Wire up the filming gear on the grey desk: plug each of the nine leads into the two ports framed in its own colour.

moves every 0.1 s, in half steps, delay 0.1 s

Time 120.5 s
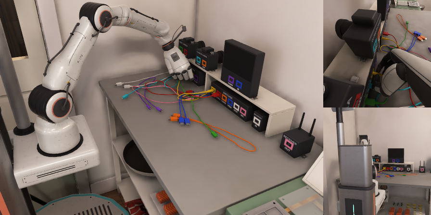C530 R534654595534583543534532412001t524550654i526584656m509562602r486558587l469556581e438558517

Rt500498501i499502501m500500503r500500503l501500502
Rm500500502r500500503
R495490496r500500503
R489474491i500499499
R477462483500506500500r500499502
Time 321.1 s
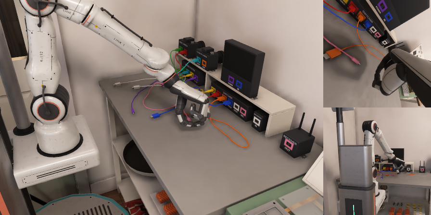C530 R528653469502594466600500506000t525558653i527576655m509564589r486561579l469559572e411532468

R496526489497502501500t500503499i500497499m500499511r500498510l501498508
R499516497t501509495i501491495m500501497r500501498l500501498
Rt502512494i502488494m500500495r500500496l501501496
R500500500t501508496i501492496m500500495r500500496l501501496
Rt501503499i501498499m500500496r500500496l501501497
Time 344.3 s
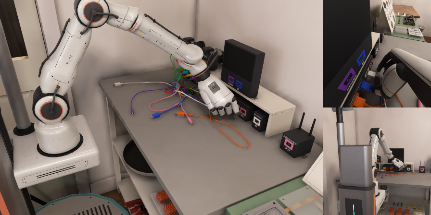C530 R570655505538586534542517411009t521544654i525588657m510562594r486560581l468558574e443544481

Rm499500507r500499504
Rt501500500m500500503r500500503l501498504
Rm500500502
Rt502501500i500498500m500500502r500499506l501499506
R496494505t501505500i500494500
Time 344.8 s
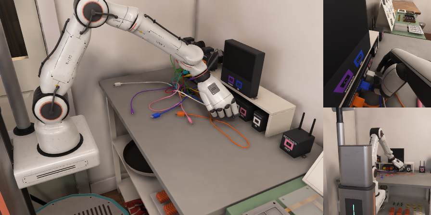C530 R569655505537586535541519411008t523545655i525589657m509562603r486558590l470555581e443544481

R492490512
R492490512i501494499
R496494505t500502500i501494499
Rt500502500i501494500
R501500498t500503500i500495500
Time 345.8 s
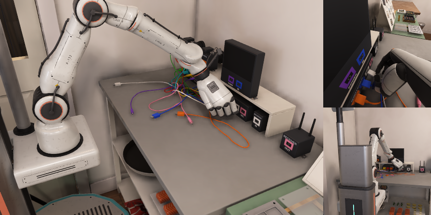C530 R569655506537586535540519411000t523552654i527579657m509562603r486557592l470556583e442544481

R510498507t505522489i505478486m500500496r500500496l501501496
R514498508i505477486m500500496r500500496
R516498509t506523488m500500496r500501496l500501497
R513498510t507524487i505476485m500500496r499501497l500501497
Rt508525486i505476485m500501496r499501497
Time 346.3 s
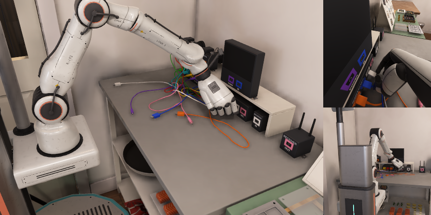C530 R570655506537586535540519410000t519552655i526578657m509562596r486557586l470557577e444544482

R511494509t509526485i506475484r499501498l500501498
hold
Rt509527484i505474483m500501499r500502498
R509496509
R506496507t509528484i506473483m500501499r500502498l500500499
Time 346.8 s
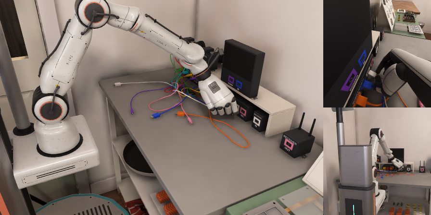C530 R570655506537586535540519410000t519552655i526578657m509563592r486559582l469559574e444545482

R503496503
R499498502t510529482i506472481m500500499
R497500501
Rt510531481i506471480m500500499l501501499
R499500502
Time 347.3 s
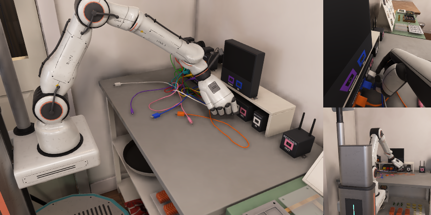C530 R570655506538586535540519410000t520552655i526578657m509564591r486560581l469559574e443544482

Rt509532480i507471479m500500499r500501499
hold
hold
Rt504519490i503483490
Rt500502499i501498499
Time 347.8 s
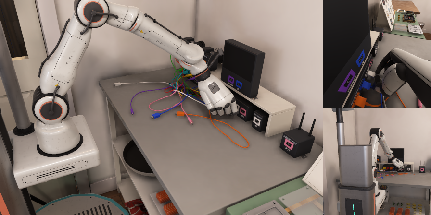C530 R570655506538586535540519410000t521552656i526577657m509564590r486561580l469560573e443544481

Rt499499500i500501500
Rt499498500i498501500
Rt500497500i499502500
Rt500496500i499503500
Rt502492500i498508500m500499505r500499502l500499502
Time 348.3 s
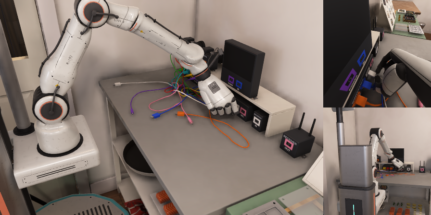C530 R570655506538586535541519411000t520550655i527579657m509564589r486561580l469560573e443544481

Rt504494500i498509500m500499508r500497508l501497507
Rt504498500i499505500m500499508r500498506l500498505
Rt502502499i500501500m500500509r500496506l501496505
Rt501503499i500498500m500499507r500497505l501498504
R497498501m500499505l501498504
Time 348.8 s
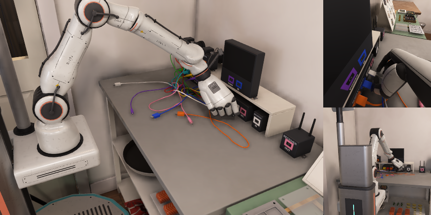C530 R570655507537586535541519411008t524546655i525587657m509562600r486557588l469555579e443544482

R497498503m500500503r500500503
Rr500501502l501500502
Rr500501502
Rm499500501l500501502
Rr500501502
R496500498504500502500t500504500i501494500
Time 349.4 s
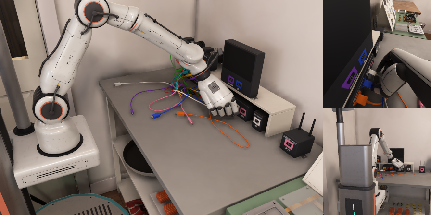C530 R570655507537586535541519411005t524547654i525586657m509562605r486557593l470555584e443544482

R490504498513500506500
R487504499515500507500t500504500
Rt500503500i500494499
Rt500503500i500494499
R499498497502500501500t500503500
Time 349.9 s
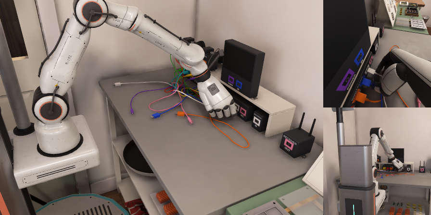C530 R568656507535584542540527412000t524552655i526580657m509561605r486557594l470555585e442543480

Rt500504500i500499500
R501498498t500499500
R503496497t501507496i502491495m500501499r499500498l501500498
R506496496t502513493i503485492m500500495r500500496l501501496
Rt503517491i504482490r500500496
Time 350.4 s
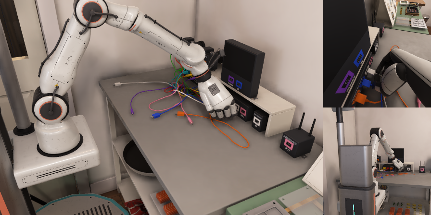C530 R568656507534584542540528412000t524554654i527577656m509562604r486557593l470555584e443544480

Rt503519490i503481488m500500495r500500496l501501496
R502496501t504522489i505479487m500500496r500500496l501501496
Rt504524486i505477484m500500496r500500496
Rt505526485i505474482m500500496r500501496l500501497
Rt505528484i506473481m500500496r500501496l500501497
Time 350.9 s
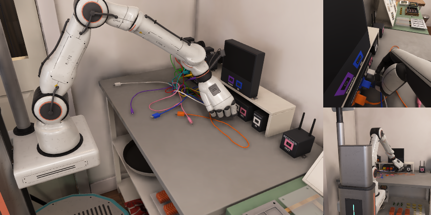C530 R569656506534584542540528412000t523556653i527575656m509562596r486557586l470557578e443544480

R505496502m500500496r499501496l500501497
R507498503m500500496r499501496l500501497
R510498507
R512498508i506475482m500502498r500502498l500501498
R514498508
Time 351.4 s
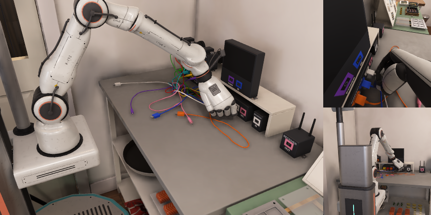C530 R569656506534584542539528412000t521560652i527573655m509562591r486559581l469559573e443544480

R516498507
Rm500501499r499502499
hold
hold
R506498507
R501498503
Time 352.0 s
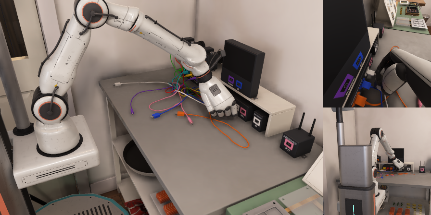C530 R569656506535584542540528412000t520560651i527572655m509564589r485561580l469559572e444544480

R498498499
R496498498t509525485r500500499
R496498500i506475482
Rt508526484
Ri506474482
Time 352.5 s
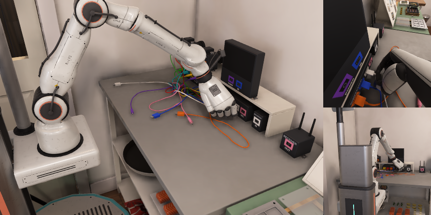C530 R569656506534584542540528413000t521560652i527572655m509564589r485561579l469559572e443543479

Ri506474481
Rt508524485i506476483
Rt507522487i505478485m500500501r500500501
Rt507520489i504480487m500499502l501499501
Rt507518490i504483488m500499503r500499502l501499502
Rt505507495i501494494r500498505l501498505
Rt504492500i498509499m500499510l502496506
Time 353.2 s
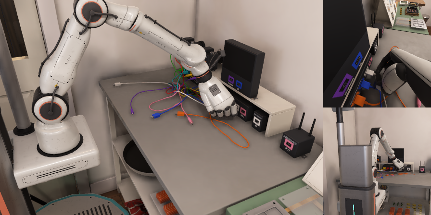C530 R569656506534584542540528412000t520558654i527573656m509563591r486561581l469559573e443543479

Rt504486502i498516500m500497510r500498510l501498506
Rt505486503i498516502m500499511l500499504
Rt502490501m500500507r500499507l500499504
Rt501498499i500502500m500500503l500500502
Rt499501499i500499500m500501502l501500503
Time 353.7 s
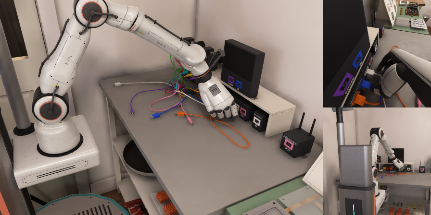C530 R569656506534584542540528413011t525543656i525590657m509561604r486557592l469555581e443543479

hold
R497498497
R492496494l500500501
R485494493
R484486493
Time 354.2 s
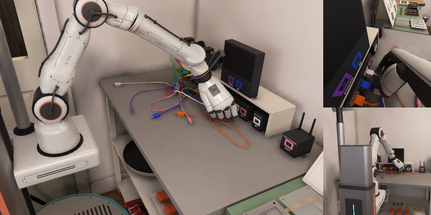C530 R568656505534584542540528413010t524544655i525589657m509562606r486557594l470555584e442543479

R482476492
R474466488498504499500
R464458488497516501500
R456460491497530503500
R458468496494542504500
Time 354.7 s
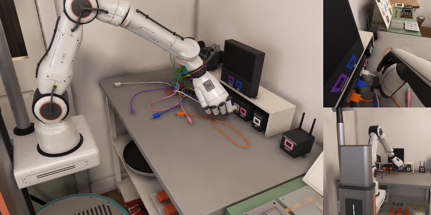C530 R562649503537584539535527410010t524544655i525589657m509562606r486557594l469555585e435539477

R461474500491548505500
R462478502489552506500
R465482504489552506500
R468486507491552505500
R468490507491552505500
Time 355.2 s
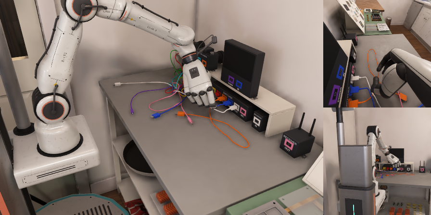C530 R552641501546588514492519402010t524544655i525589657m509562606r486557594l469555585e434540483

R467492509491552505500
R468494512491552505500
R466498513491554505500
R463502514491554505500
R463506514489552504500
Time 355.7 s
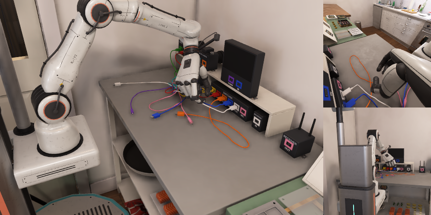C530 R543639502543589484446511416010t524544655i525589657m509562606r486557594l469555585e445548493

R460512515489552504500
R455520517491552505500
R454532514491552505500
R457548507492548503500
R467560500494536504500
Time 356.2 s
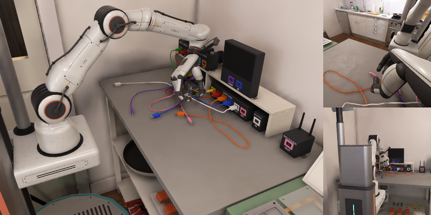C530 R531642505526587459413502451010t524544655i525589657m509562606r486557594l469555585e456560500

R482558492498518504500
R492546488
R495520491
R496502498503500499500
hold
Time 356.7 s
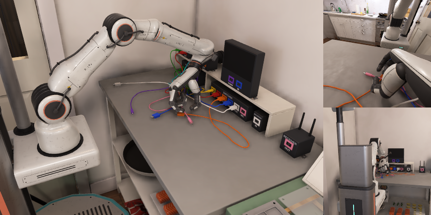C530 R525655504517586452406499466010t524544655i525589657m509562606r486557594l469555585e460565501

hold
R506506481507506503500i500499500
R511514466512510503500t501505498i501494498m500500498r500500498l501500499
R510518463512510503500t500502500i500498500m499500500r500499500l501500500
R504518476509506504500t501506498i501494498m500500499r500500499l501500499
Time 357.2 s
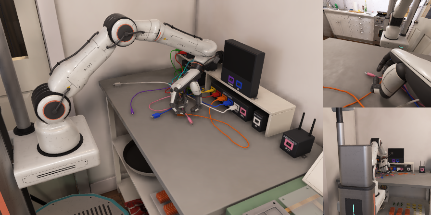C530 R527657501514589456405500470008t524545654i525588656m509562605r486557593l470555584e462565498

R503516484t501511496i502489495m500500496r500501496l500501497
R501514492t500499500i500499500m500500501r500501500l500500501
R500514496t499496502i499505502r500500502
R499512497t499493503r500500503l500500502
Rr500500501
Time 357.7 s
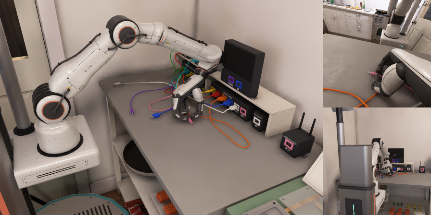C530 R527662497511591459404499472001t525549653i526583655m509562605r486557593l470555584e464566496

hold
hold
R498504499
R498508499
hold
Rr500500501
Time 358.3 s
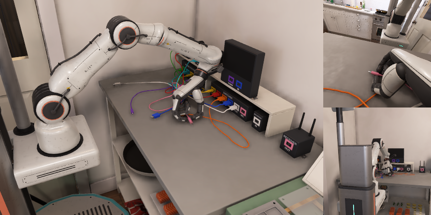C530 R527662497511591460404499472006t524547654i525587656m509562606r486557593l469556584e464567496

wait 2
Rt500503501i500498501
Rt499504501i500496501
Ri500495500
Rt499503500i500495500
Rt500503500i501495500
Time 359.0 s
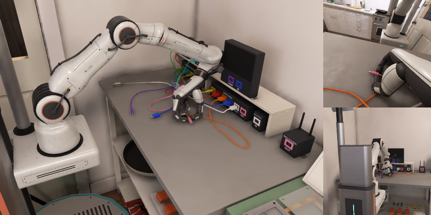C530 R527662497511591460404499472001t525550655i525584657m509562606r486557594l469556584e464567496

Ri501495500
Rt500500499i500498499
Rt500504498i500495497m500500497r500501497l501500498
Rt501509496i502491495m500499495r500500496l501501496
Rt501511495i502490494r500500496
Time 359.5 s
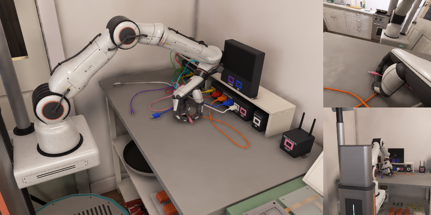C530 R527663497511591460404499472000t525551654i526580656m509562605r486557593l470556584e464567496

R501506498497502497500t501512495i502490495m500500495r500500496l501501496
Rm500500495r500500496l501501497
Rr500501496l501501497
Rm500500496r500501496l500501497
Rt501510496m500500496r500501496l500501497
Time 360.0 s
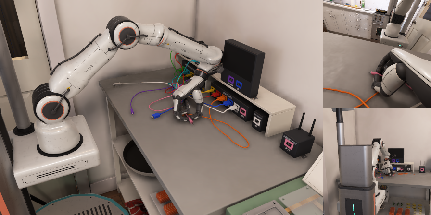C530 R527663498510591461404499473000t525553653i526579656m509561597r486557587l470558578e464567496

hold
R499502497m500501496r500501496l500501497
R499494497
R499484497
R499474497t501509496i501491495m500502498r499502498l500500498
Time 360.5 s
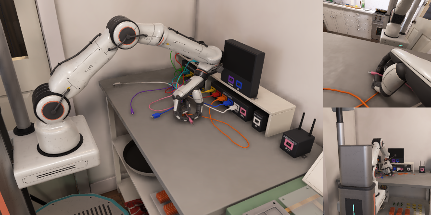C530 R527662497511591460404500473000t525553654i526579656m509562591r486559581l469559574e464566496

R498468499t501505498i501494497m500502498
R498464499t501504499i501496498
R498470499r500501499
R499484497r500501499
hold
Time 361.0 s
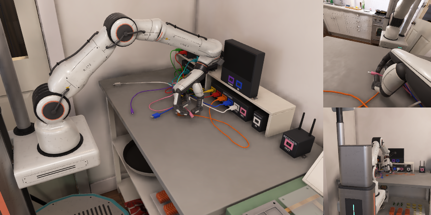C530 R527655497512591460404500473000t525552654i526579656m509564589r485560580l469559572e462564495

hold
R498500499t501505498
hold
hold
R498500499
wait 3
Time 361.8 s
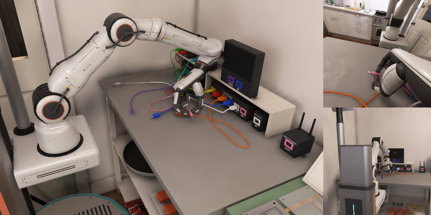C530 R527654497511591459404500473000t525552654i526579656m509564589r486561579l469559572e462564495

R504476495503486499500t501506497i500494497m500500501r500500501l501500501
R510454492503472497500t502511495i502490495m500499502l501500502
R517448488506460496500t503515493i503486493l501500501
R523462482506452496500t503518491i504483491m500500501
R529472480506448496500t503521489i503481488m500501499r500500499
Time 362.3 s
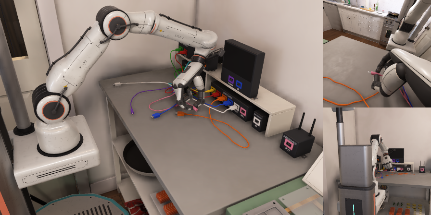C530 R531646496522592467413503451000t525553654i528579656m509563591r486561580l469559573e457558494

R532476482506448496500t503523487i502478486
R534480483507448494500t504526484i502476484
R534484483509448495500t505529482i504475483
R532490482509448495500
R534492483507448494500
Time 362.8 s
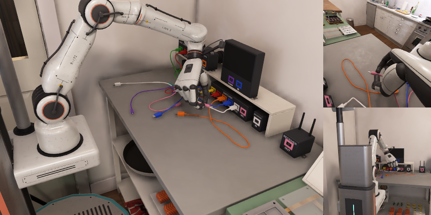C530 R541642492536593489446510416000t524553654i527578655m509564589r486561580l469559573e445547488

R536494483507448494500
R535498485507448494500
R536502488507448494500
R536504488509448495500
R537508491509450495500
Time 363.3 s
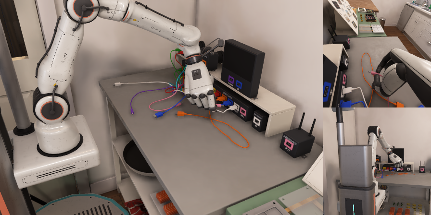C530 R552642491539591514493518402000t524553654i527578655m509564589r486561580l469559573e436540480

R541514492507450494500
R546522496507448494500
R550530501509450495500
R549538503506464496500
R548542506504476495500
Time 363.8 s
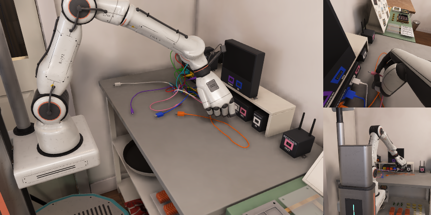C530 R564649492529588537539525411000t524553654i527578655m509564589r486561580l469559573e436539475

R537536510
R525526507
R512514503501500498500
hold
Rt506526485i505479487m500500499r499501498l500501499
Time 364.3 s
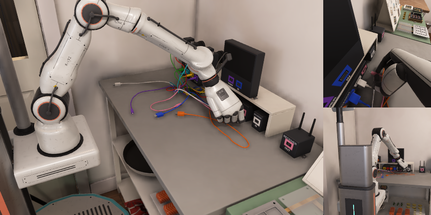C530 R571656494527587541546525415000t524553654i527578655m509564589r486561580l469559573e445544475

R498498499t505522488i503482490m500501496r499501497l500501498
Rt505518491i503486493r500501497l500501497
R501498503504506500500t504514493i502490495r500502498l500501499
R505498504509510500500t503513493m500500501r500501500l501500500
R506498507513512501500t503515492i501488493m500499502l501499502
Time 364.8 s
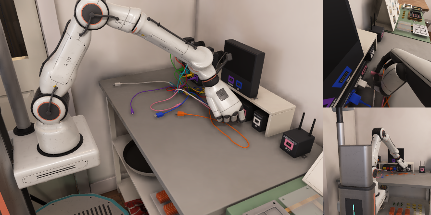C530 R571656494528586542543527414000t526553654i527578656m509565586r486562577l468561570e445544476

R506498505510512502500t502518490i502485491r500499501
R508498506506508501500t503521488i503482489m500499502
R508498506t503524486i504479487
R507498503i504480488
R505498502t503519490i504484491m500501498r499501499l500501499
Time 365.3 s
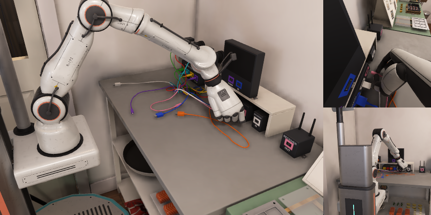C530 R574656496531584545537533413000t526554654i526578656m509564589r486561579l468560572e447545476

R505498502t502515492i502487493r499501498
R507498503i502488493m500501499r500501499
Rt503517491i503485492m500500501l501499501
R505496502t504520489i504482490r500500501
Rt505523487i505479488
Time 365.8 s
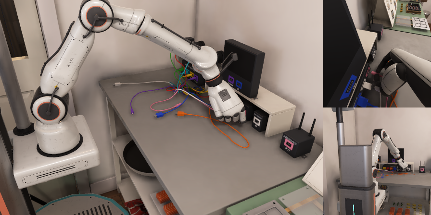C530 R575656496531584545537533413000t525554654i526579656m509565587r486562578l468560571e448546476

Rt505526484i505477485m500499501
Rt506528482i506475483
R500496500
R495496498t506529482i506473483
R491496496
R487498494t504528483i505475484
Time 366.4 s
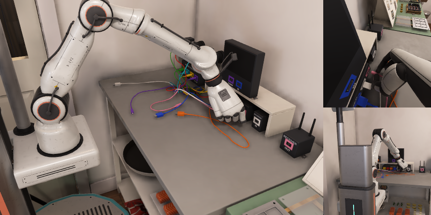C530 R574656496531584545537533413000t526554654i526578656m509564589r486562579l468560572e447546476

R486498492t504524486i505479487m500501499r500500499l500501499
R486498492t503520489i504482490m500501497r500501497l500501498
R489498495t502516492i502486493
Rt502514493i502488494m500500499r500501499l501500500
Rm500500501r500500501
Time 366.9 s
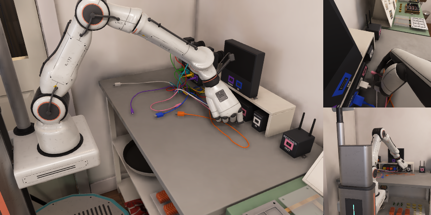C530 R572656495531584545537533413000t526554654i526578657m509565586r486562577l468561570e445544475

hold
R500496500m500500502r500499501l501499502
R503492503500496500500
R506490507497492501500
R507492508
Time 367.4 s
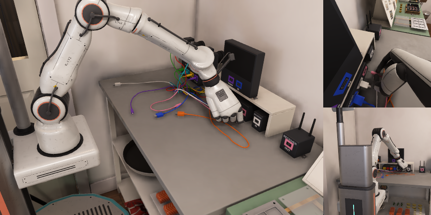C530 R572655495530584545538533413000t526553654i526578657m509565588r486561578l468560572e445544475

R506496505500498500500
R505498502
R506496501
R506496501
R506498501
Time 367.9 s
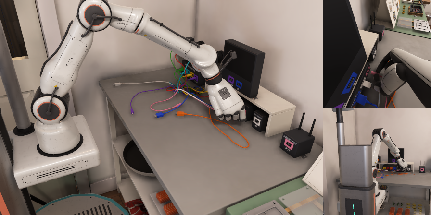C530 R574654497529584545540532414000t526553654i526578657m509565588r486561579l468560572e447545476

hold
Rt502516492i503486492m500499501r499500500
Rt502519490i503483490
Rt503522488i504480488
Rt503524486i503477485
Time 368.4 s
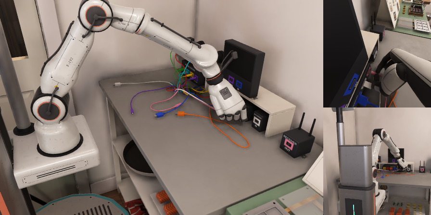C530 R575655497529585545540532414000t526554654i529579657m509564589r485561579l468560572e447546476

R501494503501498498500t504526484i499472479
Rt506527483
Rt506523486i505477485m500501499r500501499l500500499
Rt506519488i504481488m500501497r500501498l500501498
R498496499t505518489i503483489m500501498r500501499l500501499
